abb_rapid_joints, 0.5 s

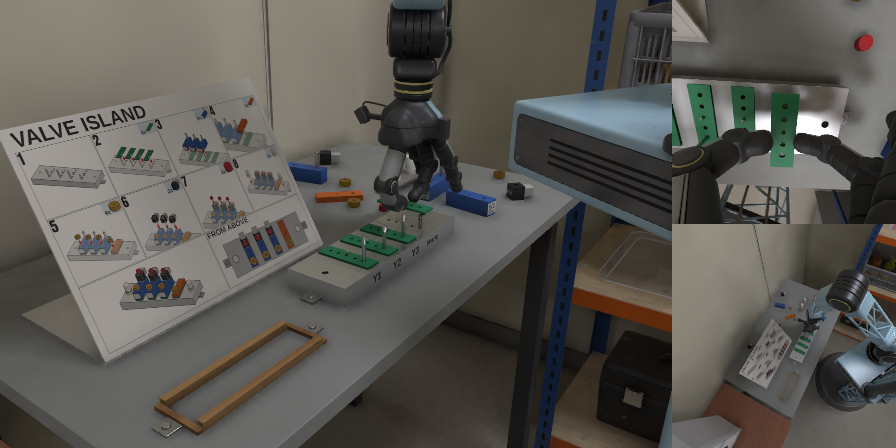R joints -44 38 -22 134 56 17 33, 473 189 68, 1 1 -100, 49 -87 -1, 20, tips 0 -24 158, 30 116 164, 0 20 160, -30 116 164. Torso joints 548. Base. Camera -406 702 460, 84 -37 -39, -40 -91 -1
MoveAbsJ [-43.9,37.6,-22.1,134.2,55.5,16.8,32.7], vmax, fine, tool0;
g_MoveTo 20.3;
Set_thumb [0.0,-23.6,157.9];
Set_index [30.3,115.7,163.8];
Set_middle [0.0,20.0,160.1];
Set_ring [-30.3,115.5,164.1];
Set_torso [548.0];
Set_base [0.0,0.0,0.0];

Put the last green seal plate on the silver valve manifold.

MoveAbsJ [-43.3,37.7,-21.1,134.4,56.3,15.8,32.1], vmax, fine, tool0;
g_MoveTo 17.4;
Set_thumb [0.0,-22.5,157.2];
Set_index [30.3,115.8,163.7];
Set_middle [0.0,18.3,159.9];
Set_ring [-30.3,115.8,163.8];
Set_base [0.2,0.0,0.0];
